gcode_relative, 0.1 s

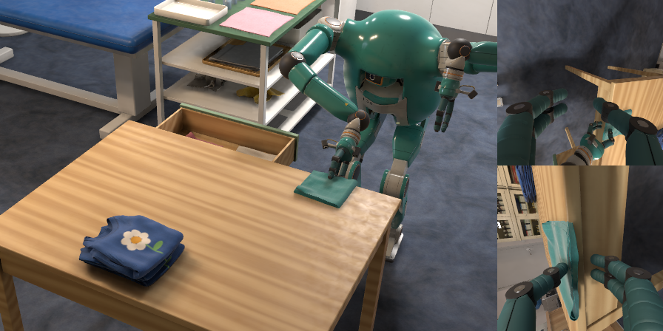R 719 34 771, 90 0 -44, -44 0 -90, 31, tips 0 -26 146, 12 22 147, -12 22 146. L 510 288 925, 42 0 -91, 91 0 42, 35, tips 0 27 145, 12 -26 147, -12 -26 146. Base. Camera 2433 577 1978, -75 -36 -55, -45 89 2

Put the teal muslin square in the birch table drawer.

T1 G91 G1 X-1.0 Y0.1 Z0.1 A0.0 B-0.8 C0.1 S15.8
T2 G91 G1 X0.0 Y0.0 Z0.0 A0.0 B0.0 C0.0 S35.2
